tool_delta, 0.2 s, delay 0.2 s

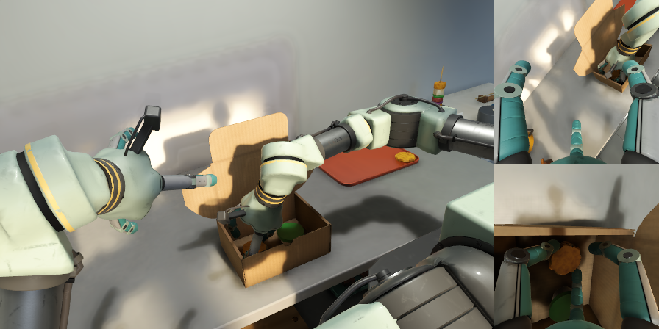R -52 517 588, -36 91 22, 6 -21 98, 54, tips 0 -38 147, 26 15 145, -32 19 147. L -164 260 446, 9 50 86, 99 2 -12, 142, tips 0 82 147, 71 -41 147, -71 -41 147. Base. Camera 554, -5 48 87, 99 10 0

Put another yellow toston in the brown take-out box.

R502501501500500500513t500493500i508505501m495503500 L500500500 B500500500
